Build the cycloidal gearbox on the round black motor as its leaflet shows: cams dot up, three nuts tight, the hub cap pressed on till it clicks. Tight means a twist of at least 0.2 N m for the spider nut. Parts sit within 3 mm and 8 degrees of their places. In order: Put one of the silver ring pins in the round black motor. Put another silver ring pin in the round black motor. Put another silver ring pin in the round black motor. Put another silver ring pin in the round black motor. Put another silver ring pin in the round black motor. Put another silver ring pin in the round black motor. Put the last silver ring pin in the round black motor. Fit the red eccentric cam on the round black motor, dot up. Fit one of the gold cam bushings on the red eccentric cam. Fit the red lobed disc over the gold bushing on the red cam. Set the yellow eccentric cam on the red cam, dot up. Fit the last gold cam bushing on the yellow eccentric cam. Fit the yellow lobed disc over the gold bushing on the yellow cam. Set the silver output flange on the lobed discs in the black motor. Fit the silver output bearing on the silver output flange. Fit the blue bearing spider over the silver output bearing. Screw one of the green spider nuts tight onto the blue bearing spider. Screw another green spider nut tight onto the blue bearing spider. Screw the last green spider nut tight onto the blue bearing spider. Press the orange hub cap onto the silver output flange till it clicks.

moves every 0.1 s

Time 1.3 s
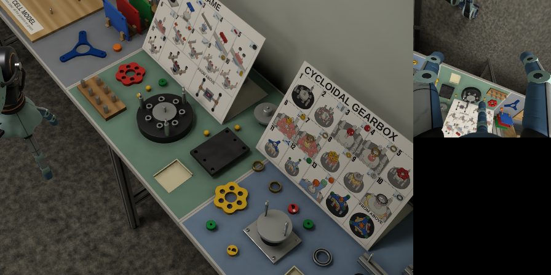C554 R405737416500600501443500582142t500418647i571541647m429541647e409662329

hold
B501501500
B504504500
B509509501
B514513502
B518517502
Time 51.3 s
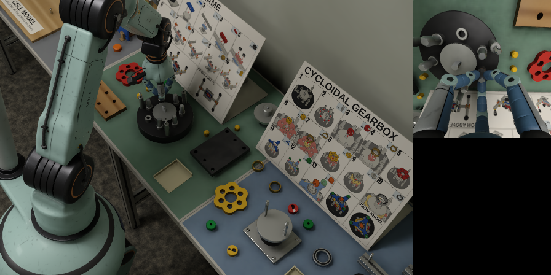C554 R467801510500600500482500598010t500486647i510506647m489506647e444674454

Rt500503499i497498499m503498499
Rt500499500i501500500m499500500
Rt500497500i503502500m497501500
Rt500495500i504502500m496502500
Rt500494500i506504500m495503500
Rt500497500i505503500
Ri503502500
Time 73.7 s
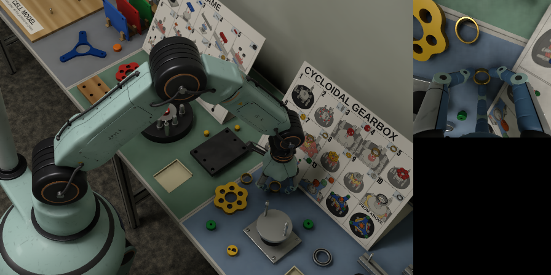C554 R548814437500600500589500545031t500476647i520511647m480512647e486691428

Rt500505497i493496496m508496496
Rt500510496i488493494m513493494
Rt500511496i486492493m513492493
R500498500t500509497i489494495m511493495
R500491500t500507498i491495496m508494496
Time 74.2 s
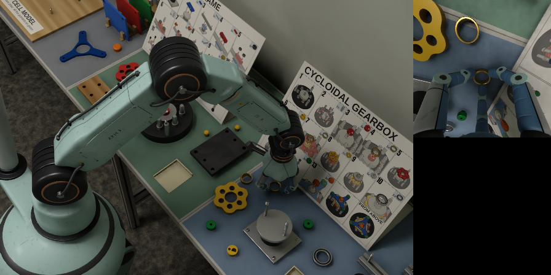C554 R548814437500600500589500545028t500477646i519511646m481511646e486691428

R498481501
R488473509500503500500
R476469519500506500500
R463475528499510500500
R455484534499514500500
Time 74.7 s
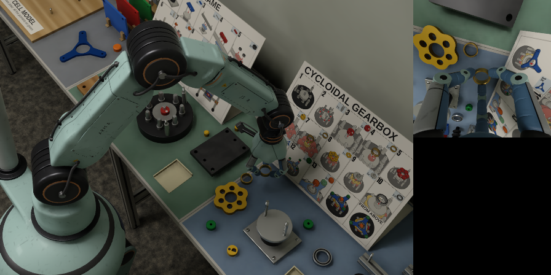C554 R539801444500600500593500537029t500477647i519511646m481511646e474680430

R452489537500516500500t500508496i490494495m510494495
R451490538501517501500t500510496i489493495m512494495
R450490538500518501500t500511495i487492494m513493494
R450489538500519501500
R450489538500520501500
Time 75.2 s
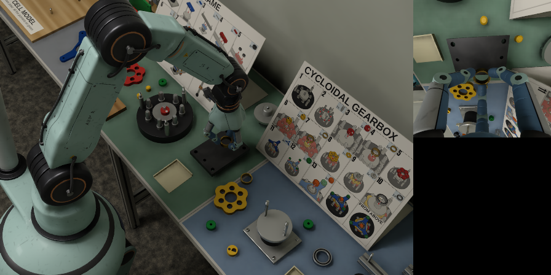C554 R512795464501600499600499506028t500478646i519510646m481511646e457671434

R450489538501520501500t500510496m512492494
R451490538501519501500
R452490538500518501500
R452491538500517501500
R453494537501515501500
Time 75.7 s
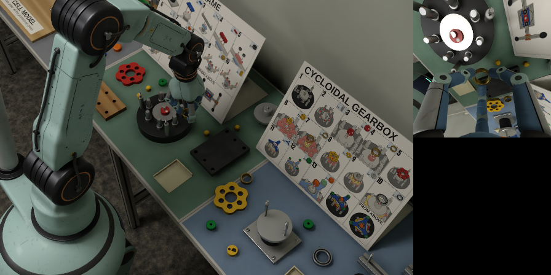C554 R486790485501600499596499471028t500478646i519511646m481511646e445667437

R460503531501512501500
R469511525500509501500
R480514517500505501500
R489513509501502500500
R496508503501501500500t500508497i490493495m510493495
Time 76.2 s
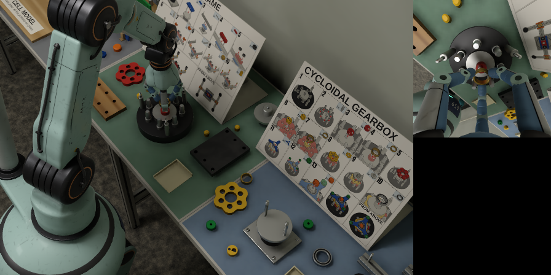C554 R471794497501600499591499458028t500478646i519511646m481511646e443668443

R499503501t500507497i492494496m508495496
hold
hold
R500504499
R500509499
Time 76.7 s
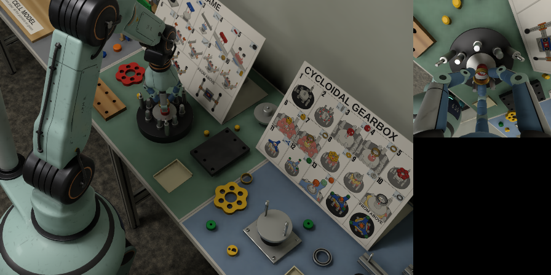C554 R470796497500600500591500457029t500477646i519510646m481511646e443669444

R501511499
R501510499
R500509499
R500508500
R500508500
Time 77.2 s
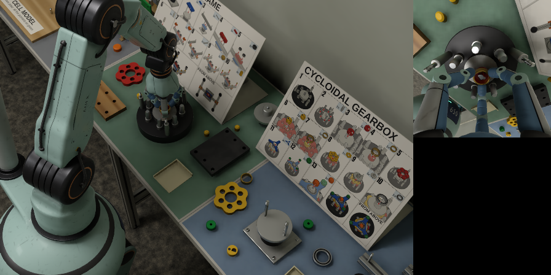C554 R471801497500600500591500457029t500477646i519510646m481511646e445671447

R500509500
R500506500
R500502500
hold
Rm508494497
Rt500506498i493496497m507495497
Rt500502499i498499499m502498499
Rt500499500i501500500m499501500
Rt500497500i503501500m497502500
Ri502501500
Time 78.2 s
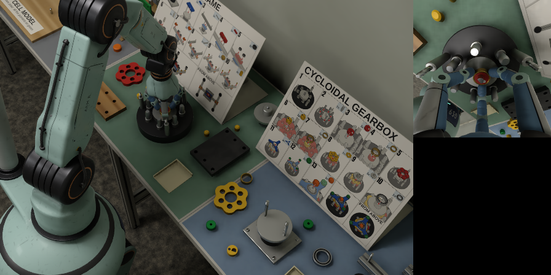C554 R471804497500600500591500458033t500475646i521511646m479512646e446672449

hold
R500499500i502501500
R500492500
R499483501500499500500i502501500m499501500
R496472507500495500500t500499500i501501500
R491466515500490500500
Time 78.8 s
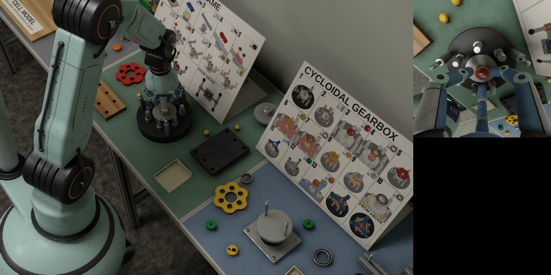C554 R470797498500600500592500460037t500474646i523513646m477513646e443669445

R482469528500481501500i501501500
R475480539500472501500m499500500
R472497546500466500500
R471512546500463500500
R472521545500461501500
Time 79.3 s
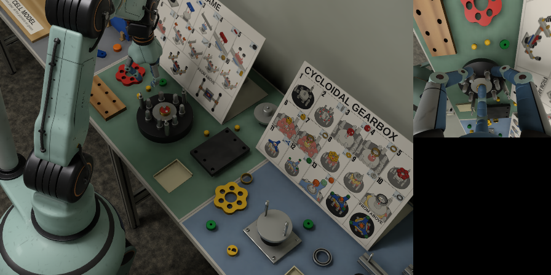C554 R457790518501600500599499512039t500473646i524513646m476514646e439672453

R473524543500462501500
R473525542501464501500
R474524540501468501500
R479522534501476500500
R483520527501483500500
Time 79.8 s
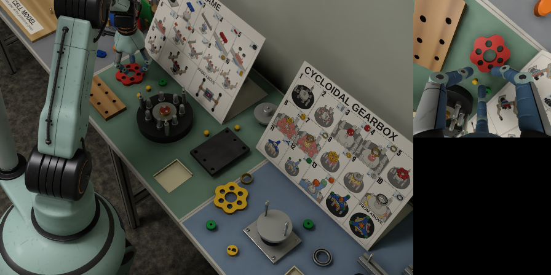C554 R443802540500600499574500567039t500473646i524513646m476514646e435685472

R489517517501490500500
R495513508501495500500
R498507503
hold
hold
